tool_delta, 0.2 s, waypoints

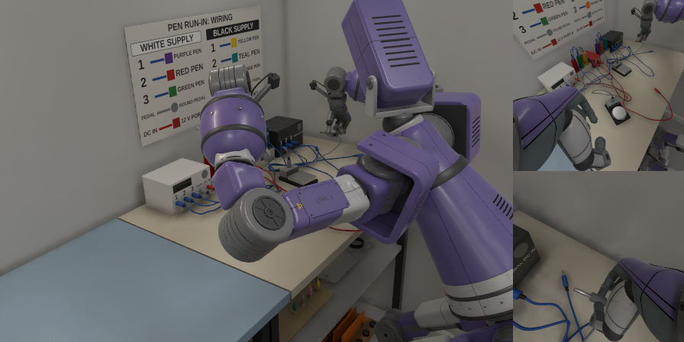R 238 588 1626, -31 92 -22, 63 37 68, 1, tips 18 36 105, 19 57 107, 7 45 63, -10 43 56. L 1 404 977, 43 90 -8, 34 -25 -91, 15, tips 17 -26 107, 17 -68 108, 6 -44 74, -10 -40 66. Base. Camera 1456, -2 40 92, 100 5 0

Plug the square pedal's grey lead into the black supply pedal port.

R500500500500500500499t502518490i505480486m500500500r500500500 L500500500500500500499t500500500i500500500m500500500r500500500 B500500500
